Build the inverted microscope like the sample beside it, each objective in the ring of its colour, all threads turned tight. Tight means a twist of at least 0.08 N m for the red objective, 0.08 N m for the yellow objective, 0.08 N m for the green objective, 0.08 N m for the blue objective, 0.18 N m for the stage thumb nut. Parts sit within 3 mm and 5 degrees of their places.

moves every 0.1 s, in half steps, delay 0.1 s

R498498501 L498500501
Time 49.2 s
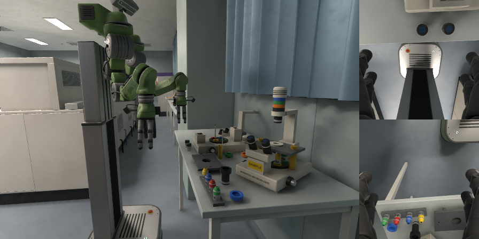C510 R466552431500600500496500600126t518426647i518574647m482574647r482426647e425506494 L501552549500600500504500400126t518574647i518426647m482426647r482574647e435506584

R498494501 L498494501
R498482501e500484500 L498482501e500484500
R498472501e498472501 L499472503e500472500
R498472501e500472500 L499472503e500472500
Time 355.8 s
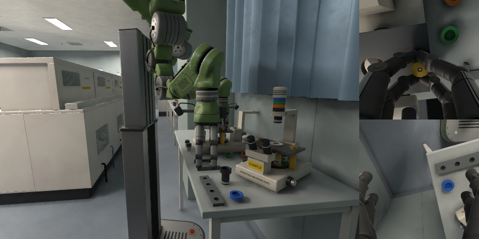C510 R517548377500600500514500599126t518426647i518574647m482574647r482426647e487502446 L561562521500600500492500400000t519502645i518492647m482495646r482505647e489507546

L498500501
L498500501498504501500
hold
hold
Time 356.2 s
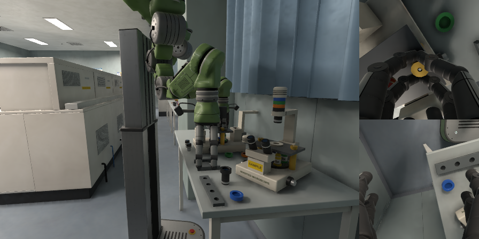C510 R517547377500600500514500599126t518426647i518574647m482574647r482426647e487502446 L562562521500600500451500413000t519502645i518492647m482495646r482505647e489506546

L498488501m500523487r500475486
L500480500500492500500t499493495i500519489m500516491r500482490
L500482500500452500500t499504499i500505496m500502497r500497496
L498492501500406500500t499511501i500495499m500492500r500508499
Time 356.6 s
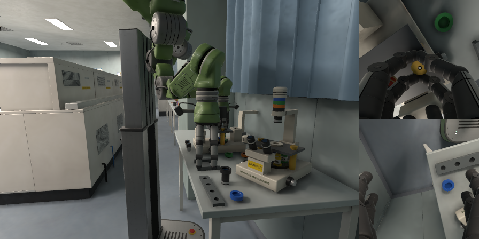C510 R517547377500600500514500599126t518426647i518574647m482574647r482426647e487502446 L562560521500600499453499412000t519502645i518492647m482495646r482505647e489505546

L498498501500382500500t500510502i500493500m500491500r500509500
L500500500501378502500t500507502m500493501
L502500499501378502500m500496501
L501500502500380500500
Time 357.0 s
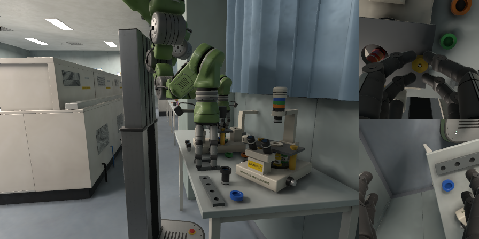C510 R517547377500600500514500599126t518426647i518574647m482574647r482426647e487502446 L561559520500600499527499404010t519513646i518487646m482487646r482513646e490509546

L499500503500378500500
L498500501500378500500
L498500501501378502500
L500500500501380502500
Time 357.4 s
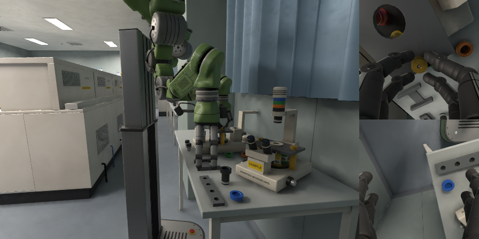C510 R517547377500600500514500599126t518426647i518574647m482574647r482426647e487502446 L562559521500600500592499460012t519514647i518486647m482486647r482514646e490513546

L500500500500378500500
L500500500500378500500
L498500501500378500500
L498500501501378502500
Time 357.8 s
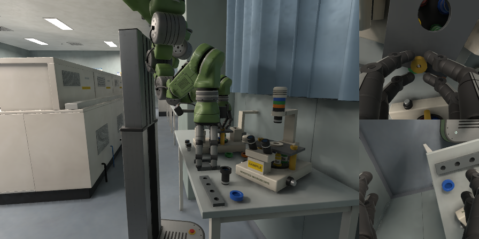C510 R517547377500600500514500599126t518426647i518574647m482574647r482426647e487502446 L562559520500600500593500536012t519514647i518486647m482486647r482514646e492517545

L498500501499378503500e504506499
L501498502500380500500
L501500502500380500500e500502500
L500500500500378500500
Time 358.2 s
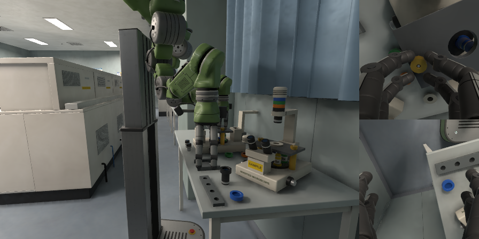C510 R517547377500600500514500599126t518426647i518574647m482574647r482426647e487501446 L562559521500600500521500598012t519514647i518486647m482486647r482514646e492519545

L498500501500378500500e500498500
L498498501500378500500
L498500501498378501500
L498500501498378501500
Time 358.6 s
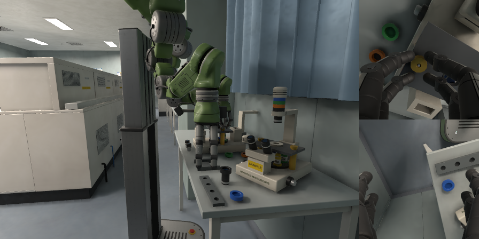C510 R517547377500600500514500599126t518426647i518574647m482574647r482426647e487501446 L562559520500600500447500584012t519514647i518486647m482486647r482514646e493520545

L499500503500378500500
L499500503500378500500
L500500500500378500500
L500498500501386502500
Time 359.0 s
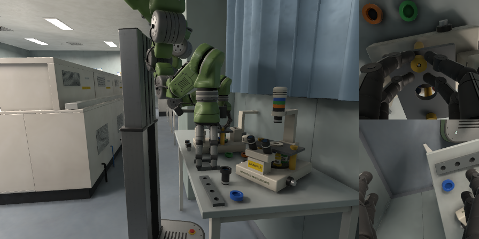C510 R517547377500600500514500599126t518426647i518574647m482574647r482426647e487501446 L562559521500600500400500501012t519514647i518486647m482486647r482514646e493523545

L498500501500428500500
L498500501500474500500
hold
hold
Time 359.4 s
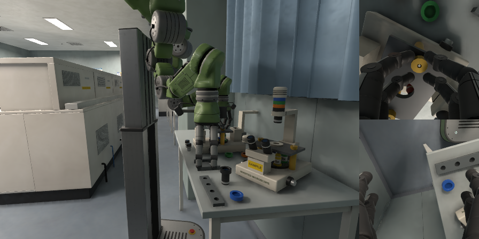C510 R517548377500600500514500599126t518426647i518574647m482574647r482426647e487501446 L562559520500600500414500449012t519514647i518486647m482486647r482514646e494524545

L499504503t500497500i500503500m500503500r500498500
L499508503t500495500i500505500m500505500r500496500
L500512500t500495500i500505500m500505500r500496500
L500510500t500495500i500505500m500505500r500496500
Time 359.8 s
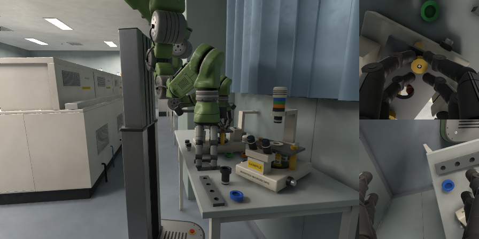C510 R517547377500600500514500599126t518426647i518574647m482574647r482426647e487501446 L562560521500600500414500449007t519511647i518488647m482488647r482513646e494525545

L499508503500510500500t500495500i500505500m500505500r500496500
L497504503500528500500t500496500i500505500m500505500r500496500
L499502503500564500500r500495500
L499500503500598500500t500497498i500506497m500505498r500496498
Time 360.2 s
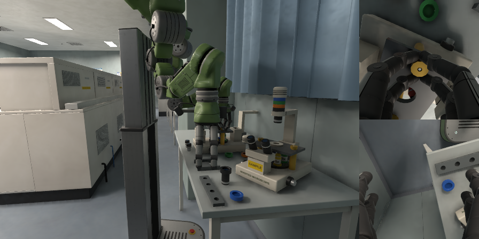C510 R517548377500600500514500599126t518426647i518574647m482574647r482426647e487501446 L562562520500600500410500457000t519506647i518492647m482493647r482508647e494525545

L499500503500616500500t500491495i500515492m500513493r500487493
L499500503500620500500t499484492i500525487m500523487r500478488
L497500503499620498500t499482491i500527485m500525486r500476487
L497500503499620498500m500524486
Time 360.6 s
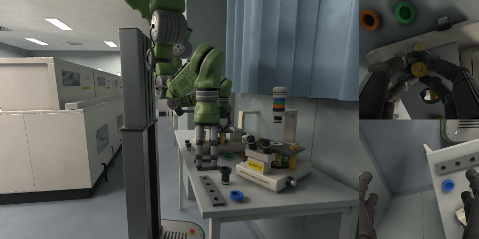C510 R517548377500600500514500599126t518426647i518574647m482574647r482426647e487501446 L562562520500600500405500532000t519504646i518494647m482496646r482506646e493523545

L499500503500620500500
L501500502500620500500r500479488
L501498502500620500500
L501498502500620500500
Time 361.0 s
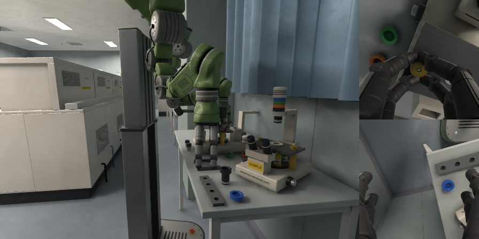C510 R517547377500600500514500599126t518426647i518574647m482574647r482426647e487501446 L562562520500600500454500589000t519502645i518495647m482498645r482505645e492521545

L500498500499620498500
L500498500499620498500
L498500501500620500500
L498500501500620500500
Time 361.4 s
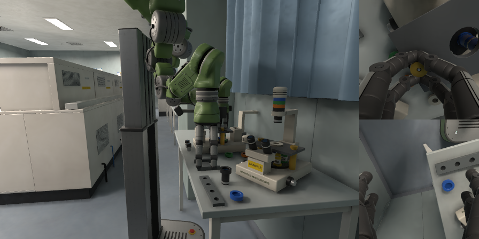C510 R517547377500600500514500599126t518426647i518574647m482574647r482426647e487501446 L562562520500600500548500588000t519501645i518494647m482498645r482505645e491518545

L498500501499620498500
L498500501499618498500
L498500501500620500500
L499500503500620500500
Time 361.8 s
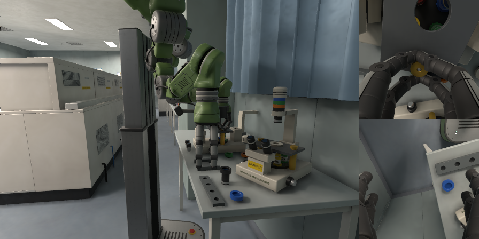C510 R517547377500600500514500599126t518426647i518574647m482574647r482426647e487501446 L562562520500600500595500530000t519501645i518494647m482498645r482506646e491515546

L499500503499620498500r500477487
L498500501499620498500
L498500501499620498500
L499500503500618500500t500487493i500526485m500521488r500476487
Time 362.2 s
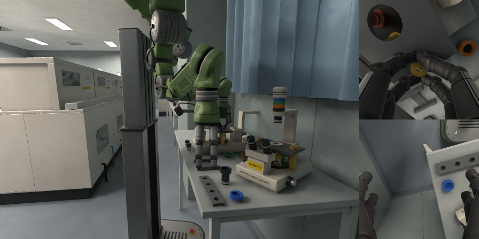C510 R517547377500600500514500599126t518426647i518574647m482574647r482426647e487501446 L561562520500600500578500437000t519501645i518494647m482498645r482507646e490511546

L499500503500618500500
L498500501500620500500t500487492i500527484m500522487
L500500500500620500500
L500500500498612501500e498496501
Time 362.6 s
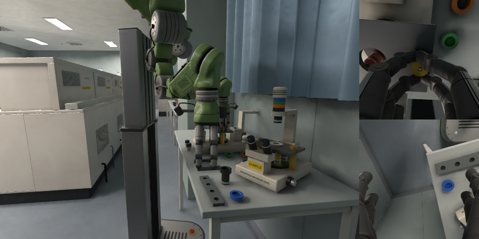C510 R517547377500600500514500599126t518426647i518574647m482574647r482426647e487501446 L561561521500600500503500400000t519501645i518492648m482497646r482507646e489507546

L498500501498572501500
L498500501500528500500t499487493
hold
hold
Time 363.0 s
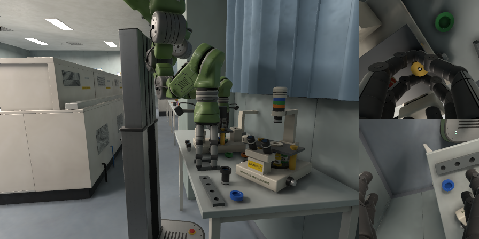C510 R517547377500600500514500599126t518426647i518574647m482574647r482426647e487501446 L562562521500600500451500413000t519501644i518492648m482497646r482507646e490507546

L498490501t499489494i500526486m500519489r500478488
L500482500500492500500t499499498i500514492m500508495r500489494
L500484500500450500500t499509501i500499497m500494500r500502499
L499492503500406500500t499512502i500494499m500489501r500507501
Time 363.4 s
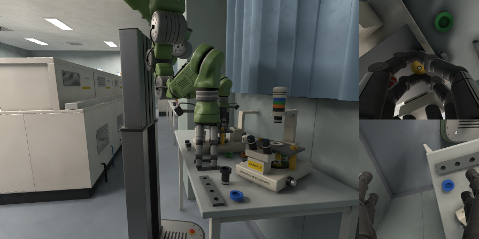C510 R517547377500600500514500599126t518426647i518574647m482574647r482426647e487501446 L562560520500600500453500412000t519502645i518492648m482497646r482507646e490506546

L499498503500384500500t500510502r500507501
L500500500500380500500
L500500500500378500500
L500500500500378500500i500499500
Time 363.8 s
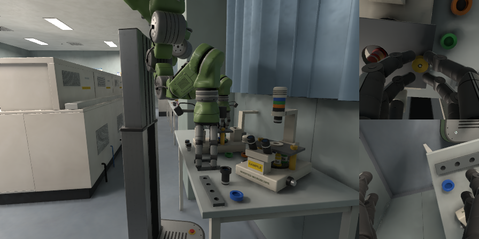C510 R517547377500600500514500599126t518426647i518574647m482574647r482426647e487501446 L561559520500600500527500404011t518514647i518487647m482487647r482514647e490509546

L500500500500378500500
L498500501500378500500
L498498501500378500500
L499498503500378500500
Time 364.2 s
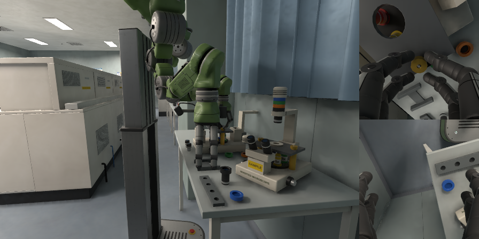C510 R517547377500600500514500599126t518426647i518574647m482574647r482426647e487501446 L562559520500600500592500460012t519514647i518486647m482486647r482514647e491514546

L501500502501380502500
L500500500499378503500
L500500500500378500500
L498500501500378500500
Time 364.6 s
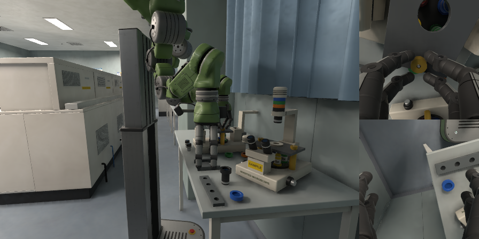C510 R517547377500600500514500599126t518426647i518574647m482574647r482426647e487501446 L562559520500600500589500546012t519514647i518486647m482486647r482514647e492518545

L498500501500380500500e504506499
L498500501500378500500
L499500503500378500500e502500499
L498500501498380501500
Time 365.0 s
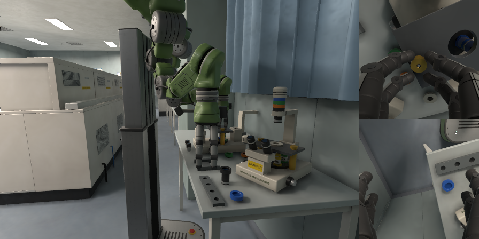C510 R517547377500600500514500599126t518426647i518574647m482574647r482426647e487501446 L562559520500600500520500598012t519514647i518486647m482486647r482514647e492520545

L500500500498378501500
L500500500500378500500
L501500502501378502500
L498498501498378501500
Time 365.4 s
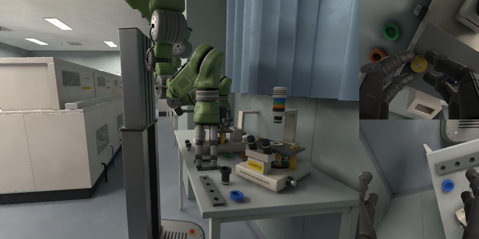C510 R517547377500600500514500599126t518426647i518574647m482574647r482426647e487501446 L562559520500600500437500578012t519514647i518486647m482486647r482514647e493522545

L498498501500378500500
L498500501500380500500
L500500500500380500500
L499500503500386500500
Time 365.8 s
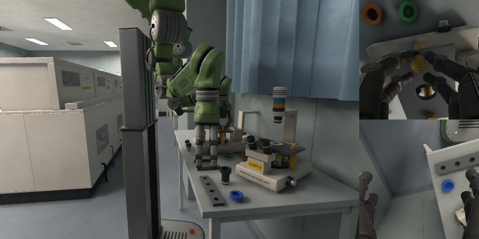C510 R517547377500600500514500599126t518426647i518574647m482574647r482426647e487501446 L562559520500600500401500511012t519514647i518486647m482486647r482514647e494524545

L499500503500428500500
L498500501498472501500
hold
L498500501500500500500
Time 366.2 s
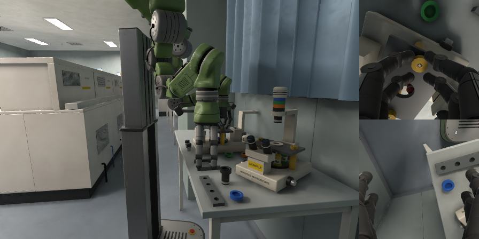C510 R517547377500600500514500599126t518426647i518574647m482574647r482426647e487501446 L562559520500600500414500449012t519514647i518486647m482486647r482514647e494525545

L499500503
Lt500497500i500504500m500503500r500497500
L498504501t500495500i500506500m500505500r500494500
L498510501t500495500m500505500
L500510500t500495500i500506500m500506500r500494500
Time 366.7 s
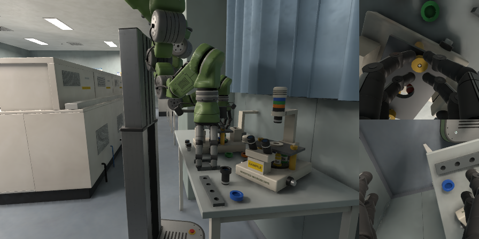C510 R517547377500600500514500599126t518426647i518574647m482574647r482426647e487501446 L561559520500600500414500449007t519512647i518489647m482488647r482512647e494525545

L500510500500502500500t500495500i500506500m500506500r500494500
L499508503500512500500t500499499i500502499m500502499r500498499
L499504503500528500500t500494497i500510495m500509495r500490495
L499502503500562500500t500489495i500516491m500515492r500484492
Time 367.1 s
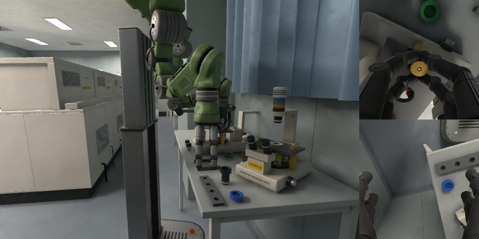C510 R517547377500600500514500599126t518426647i518574647m482574647r482426647e487501446 L562561520500600500413500450000t519507647i518493648m482493647r482507647e494525545

L498500501500598500500t500488495i500518491m500516492r500483491
L499498503499616498500t500489495i500519491m500517492r500482491
L499498503499620498500t500488493i500521489m500519490r500480489
L499500503500620500500t500486493i500523487m500521489r500478488
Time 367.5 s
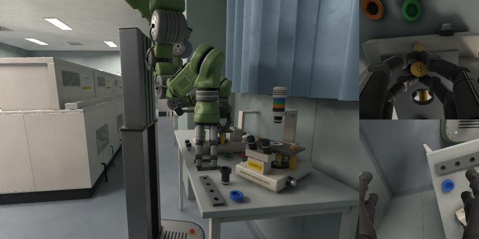C510 R517548377500600500514500599126t518426647i518574647m482574647r482426647e487501446 L562562520500600500401500511000t519505646i518494646m482495645r482506646e493524545

L499500503500620500500t499486492i500524486m500522488r500477487
L499498503500620500500t499485492
L499498503500618500500
L499500503499618498500
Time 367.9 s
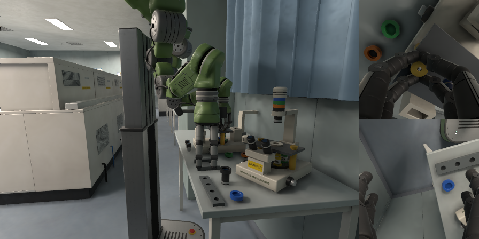C510 R517548377500600500514500599126t518426647i518574647m482574647r482426647e487501446 L562562520500600500445500584000t519504645i518494646m482495645r482505646e493522545

L501500502499620498500
L501498502500620500500
L500498500500620500500i500525486
L501500502499620498500
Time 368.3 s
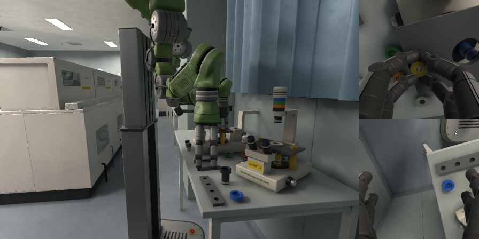C510 R517547377500600500514500599126t518426647i518574647m482574647r482426647e487501446 L562562520500600500528500596000t518504645i518494646m482495645r482505646e492519545

L498498501499620498500
L498498501500620500500
L498500501500620500500
L499498503499620498500
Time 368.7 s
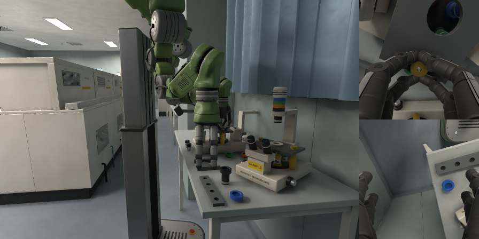C510 R517547377500600500514500599126t518426647i518574647m482574647r482426647e487501446 L562562520500600500592501540000t518504645i518494646m482495645r482506646e491516546

L498498501499618498500
L498500501499618498500
L499498503500620500500
L499498503500620500500
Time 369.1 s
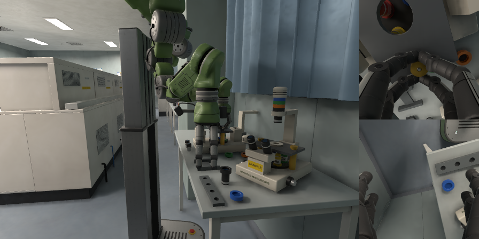C510 R517547377500600500514500599126t518426647i518574647m482574647r482426647e487501446 L562562520500600500590500456000t518504645i518494646m482495645r482506646e490513546

L498500501499620498500
L499498503499620498500
L499498503500620500500
L499498503500620500500
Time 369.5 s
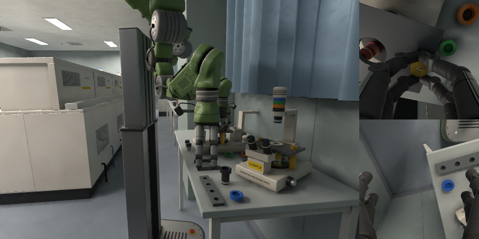C510 R517547377500600500514500599126t518426647i518574647m482574647r482426647e487501446 L561562520500600500524500403000t518504645i518494646m482495645r482506646e490509546

L498498501499612498500
L498500501499572498500
hold
L498498501500504500500t500488493i500521488m500518490r500480489
